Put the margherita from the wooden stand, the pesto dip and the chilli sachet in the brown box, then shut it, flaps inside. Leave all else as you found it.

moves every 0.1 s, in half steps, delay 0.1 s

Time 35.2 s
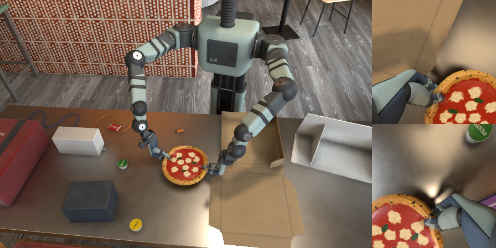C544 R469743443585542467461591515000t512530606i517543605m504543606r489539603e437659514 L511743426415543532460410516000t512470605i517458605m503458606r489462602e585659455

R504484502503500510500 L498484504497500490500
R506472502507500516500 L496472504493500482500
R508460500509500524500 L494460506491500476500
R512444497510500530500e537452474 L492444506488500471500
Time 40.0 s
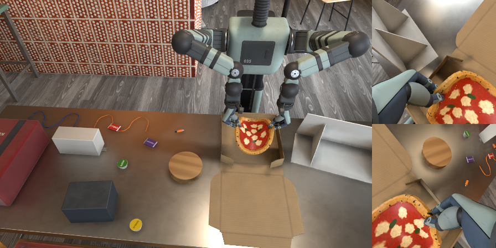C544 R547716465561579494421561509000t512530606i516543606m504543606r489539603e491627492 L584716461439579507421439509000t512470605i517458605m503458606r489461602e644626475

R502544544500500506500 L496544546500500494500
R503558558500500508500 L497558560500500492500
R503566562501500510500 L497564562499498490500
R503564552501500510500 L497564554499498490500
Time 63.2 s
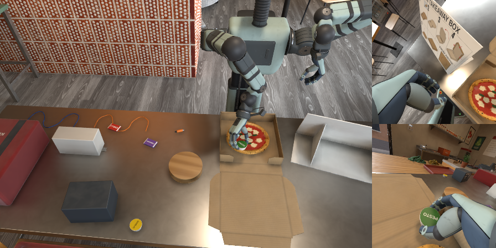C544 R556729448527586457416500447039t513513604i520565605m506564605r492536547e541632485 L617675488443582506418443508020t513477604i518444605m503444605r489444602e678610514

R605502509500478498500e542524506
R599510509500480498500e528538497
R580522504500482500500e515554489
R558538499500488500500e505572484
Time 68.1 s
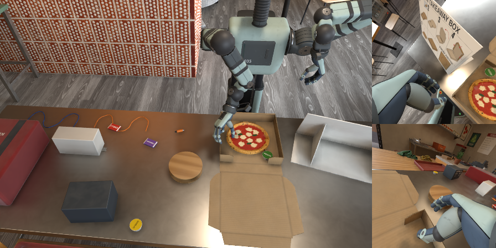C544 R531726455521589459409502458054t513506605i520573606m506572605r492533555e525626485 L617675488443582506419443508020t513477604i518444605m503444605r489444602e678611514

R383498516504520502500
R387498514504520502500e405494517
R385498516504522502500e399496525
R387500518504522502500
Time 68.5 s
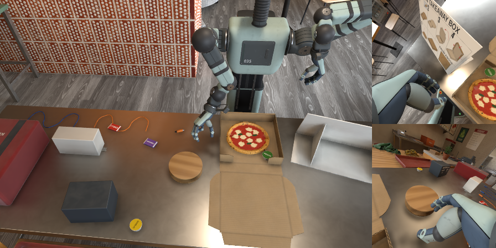C544 R508726458515590459404502471054t513506605i520573606m506572605r492533555e507623488 L617675488443582506419443508020t513477604i518444605m503444605r489444602e679611514

R389500524504520502500
R392500532504520502500
R394500542504520502500
R396502549504520502500
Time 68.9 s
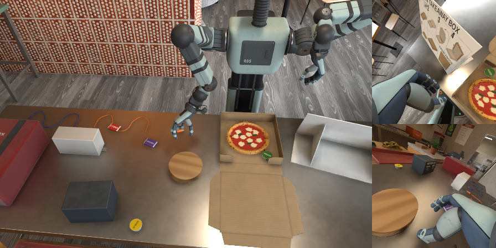C544 R484726463508591460401502486054t513506605i520573606m506572605r492533555e488622496 L617675488443582506418443508020t513477604i518444605m503444605r489444602e679611514

R399502551504518502500
R399502553504518502500e422506574
R397500553504520502500
R397502555504520502500
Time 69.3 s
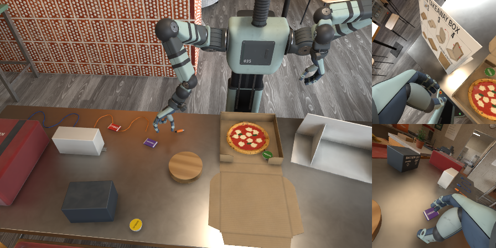C544 R463727473502592462400502500054t513506605i520573606m506572605r492533555e472623510 L617675488443582506419443508020t513477604i518444605m503444605r489444602e679611514

R399500553502520502500
R399502553504520502500
R401500553504520502500
R401500553504518502500
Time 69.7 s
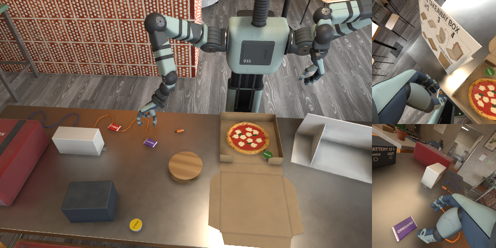C544 R439728486495594465401501516054t513506605i520573606m506572605r492533555e460624530 L617674488443582506418443508020t513477604i518444605m503444605r489444602e679611514

R401500551504518502500
R401502551504518502500e495498516
R401502553504520502500e504494496
R405498551502520502500e505498486
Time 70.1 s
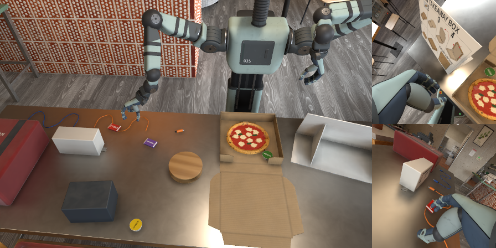C544 R420728495491594468404500527054t513506605i520573606m506572605r492533555e458624535 L617674488443582505418443508020t513477604i518444605m503444605r489444602e678610514

R412498547502518502500
R430498538502514502500
R451500529502510502500
R473498517
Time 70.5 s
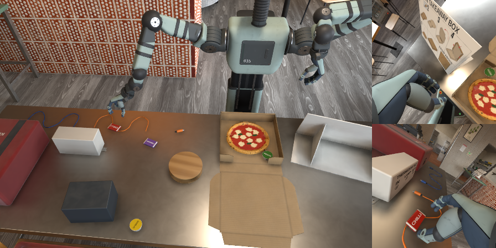C544 R401729506486595472408498540054t513506605i520573606m506572605r492533555e457626535 L617674488443582506418443508020t513477604i518444605m503444605r489444602e678610514

R490498509
hold
hold
hold
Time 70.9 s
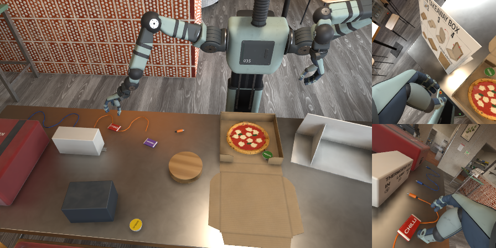C544 R398729507485595473409498541054t513506605i520573606m506572605r492533555e457627535 L617674488443582506418443508020t513477604i518444605m503444605r489444602e678610514

hold
hold
R504498500
R506498500
hold
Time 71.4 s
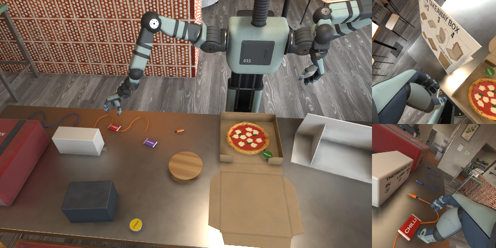C544 R398729507485595473409498541054t513506605i520573606m506572605r492533555e457627535 L617674488443582506418443508020t513477604i518444605m503444605r489444602e678610514

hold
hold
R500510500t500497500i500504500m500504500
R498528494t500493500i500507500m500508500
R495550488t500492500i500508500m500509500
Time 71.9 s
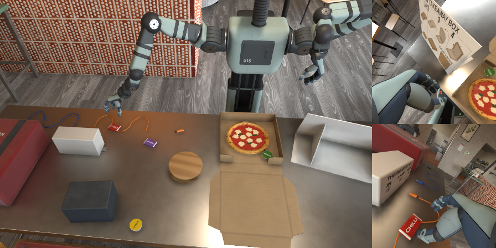C544 R398731506485595472409498541057t513504605i520575606m506574605r492533555e457627535 L617674488443582505418443508020t513477604i518444605m503444605r489444602e678610514

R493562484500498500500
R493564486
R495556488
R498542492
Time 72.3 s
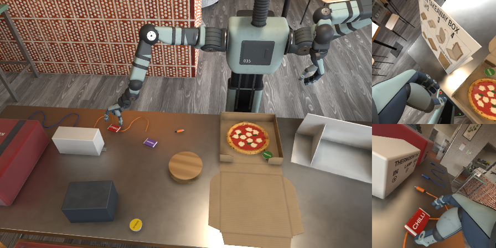C544 R397743503486595473408498540072t513497605i520581606m506582605r492533555e453639532 L617674488443582506418443508020t513477604i518444605m503444605r489444602e678610514

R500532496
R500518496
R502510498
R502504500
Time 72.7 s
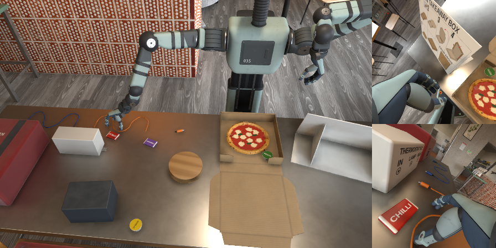C544 R396749502485595473408497540072t513497605i520581606m506582605r492533555e452646530 L617674488443582505418443508020t513477604i518444605m503444605r489444602e679610514

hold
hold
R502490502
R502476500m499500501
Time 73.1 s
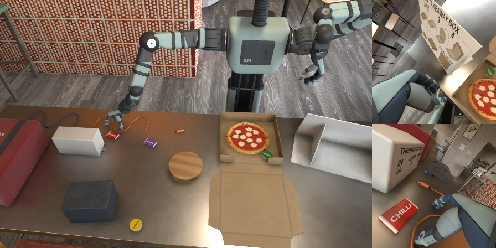C544 R396749502485595473408497540072t513497605i520581606m506582605r492533555e453646530 L617675488443582506418443508020t513477604i518444605m503444605r489444602e678610513

R503454490
R509438480500502500500
R512432469500504500500
R514440463500504500500
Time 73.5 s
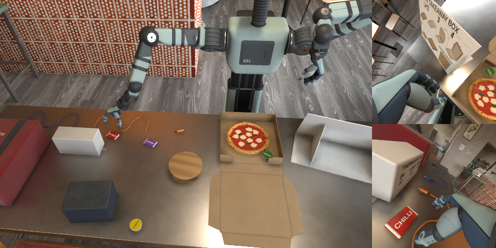C544 R397740499485595473409498541072t513497605i520581606m505582606r492533555e454640530 L617674488443582506418443508020t513477604i518444605m503444605r489444602e678610514

R512458465
R509476472500502500500
R505490486
hold
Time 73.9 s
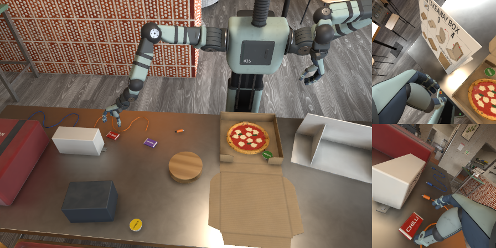C544 R399733492485595473409498542072t513497605i520581606m505582606r492533555e456635527 L617675488443582506418443508020t513477604i518444605m503444605r489444602e678610514

hold
R502496502
R502498500
R500510498
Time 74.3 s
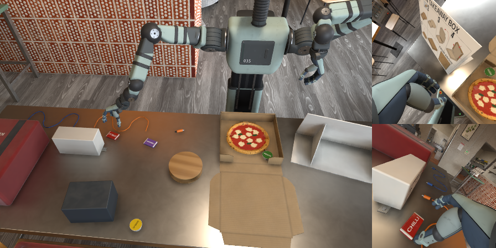C544 R399733492485595473409498542072t513497605i520581606m505582606r492533555e457635526 L617674488443582505418443508020t513477604i518444605m503444605r489444602e678610514

R498524496
R496540492
R495550488
R495552488
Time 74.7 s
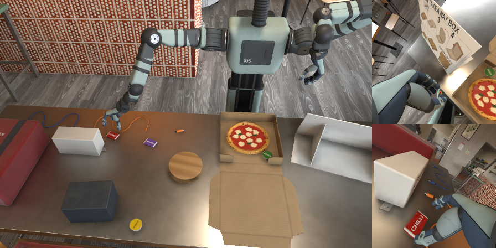C544 R398739490485595473409498542072t513497605i520581606m505582606r492533555e456639524 L617674488443582505418443508020t513477604i518444605m503444605r489444602e678610514

R497544490
R498534494
R500524494
R500514496
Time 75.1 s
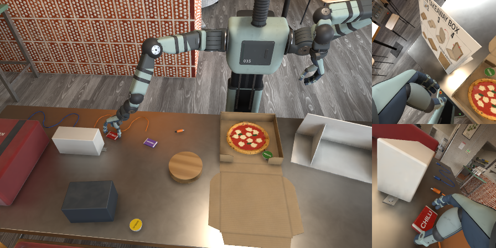C544 R397748488485595473409498542072t513497605i520581606m505582606r492533555e457648519 L617674488443582506418443508020t513477604i518444605m503444605r489444602e678610514

R502508498
Rm501500500
hold
hold
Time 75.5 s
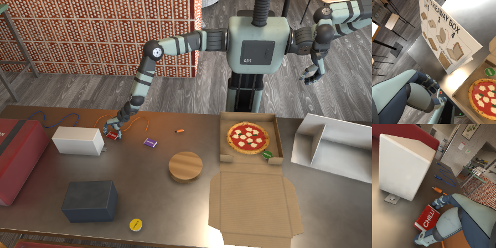C544 R397749487484595473410497543072t513497605i520581606m505583605r492533555e457650517 L617674488443582505419443508020t513477604i518444605m503444605r489444602e679610514

R500500502t500502500m500498500
R500498502t500505500i500496500m500495500
Rt500508500i500493500m500491500
Rt500510500i500490500m500489500
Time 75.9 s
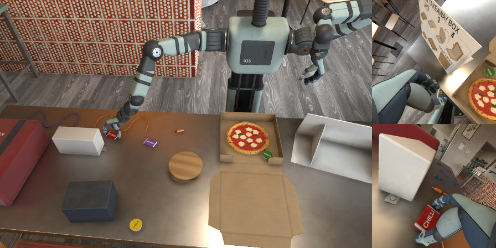C544 R396749487485595473410497542067t513500605i520579606m506581605r492533555e457650517 L617675488443582506418443508020t513477604i518444605m503444605r489444602e678610514

Rt500511500i500490500m500488501
Rt499503500i500499500m499488500
Rt500503500m499500500
Rt500508500i500499500m499499499r500501499
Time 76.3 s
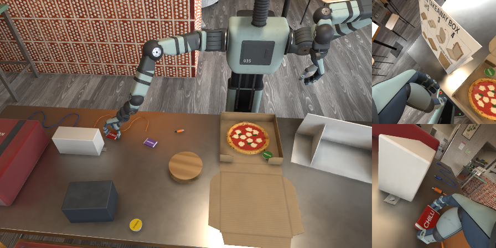C544 R396749487485595473409497542056t513504604i520573606m506572606r492533555e457650517 L617674488443582505418443508020t513477604i518444605m503444605r489444602e678610514

Rt501514500i500496500m500498499r500500497
Rt501512500
Rt501512499i499494500m500494500r500500498
Rt500511499r500500498
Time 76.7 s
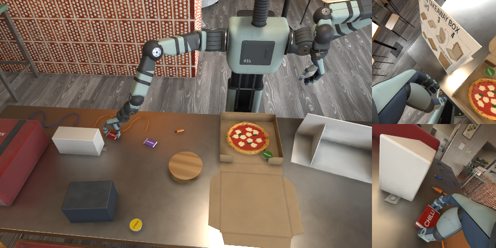C544 R397749487485595473409498542053t513508605i520573606m506574605r492534553e457650517 L617674488443582506418443508020t513477604i518444605m503444605r489444602e678610514

Ri499493500m499493500r500500498
Rr500500498
hold
Rr500500498
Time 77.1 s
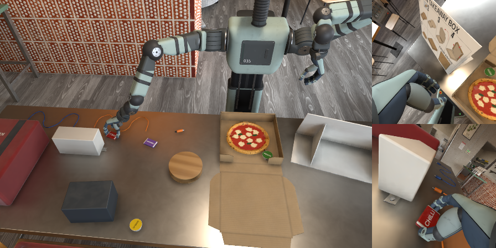C544 R396749487485595473409498542051t513509605i520572606m505572605r492534550e457650517 L617674488443582506418443508020t513477604i518444605m503444605r489444602e678610514

R502498502t500511499i500493499m500493499
R504490502
R502478502r500501499
R502454500
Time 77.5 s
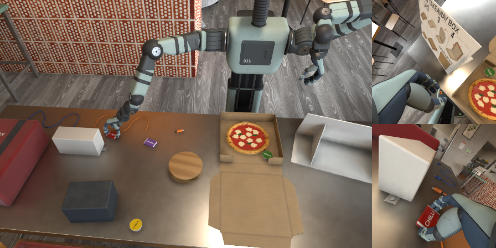C544 R397748487485595473409498542049t513509605i520571605m505571605r492534549e457649518 L617674488443582506418443508020t513477604i518444605m503444605r489444602e678610514

R504434502
R514422499
R526424499t501511499r500501499
R550440489500496500500
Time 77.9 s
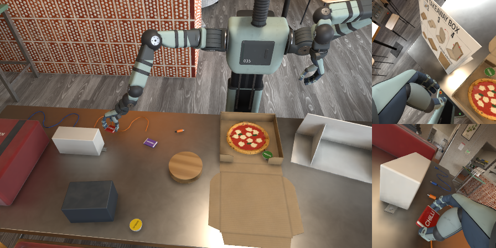C544 R398735487485595473409498542048t513510604i520570605m506570605r492535548e457640522 L617674488443582506418443508020t513477604i518444605m503444605r489444602e679610514

R573464486500494500500
R595482481498492500500
R605494478498492502500
R609498478498492502500
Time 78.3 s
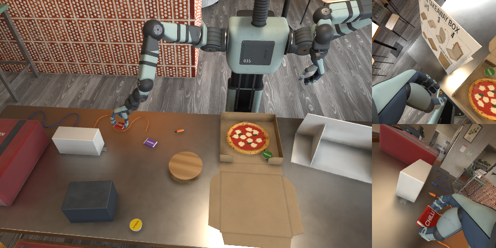C544 R414729483486595471408498538048t513510604i520570605m506570605r492536547e460630523 L617674488443582506418443508020t513477604i518444605m503444605r489444602e678610514

R611500476498492500500e526490463
R611500476498490500500
R611500478498490500500
R611500478498492500500
